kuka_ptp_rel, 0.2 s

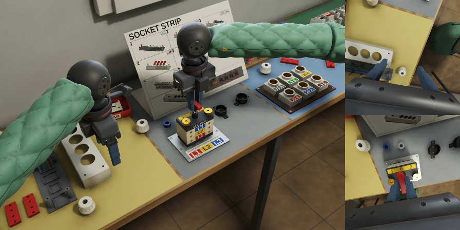R joints 106 30 -90 97 -76 96 -118, 771 -35 139, 0 0 -100, 10 -100 0, 15. L joints 113 52 -95 109 107 -97 -26, 714 248 157, 0 0 -100, -99 -11 0, 80. Torso joints 456. Camera 148 323 747, 68 -31 -67, -46 -89 -5

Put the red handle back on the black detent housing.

R: PTP_REL {A1 -0.22, A2 0.02, A3 -0.08, A4 0.13, A5 -0.20, A6 -0.19, A7 0.07}
R: GRIP(0.4)
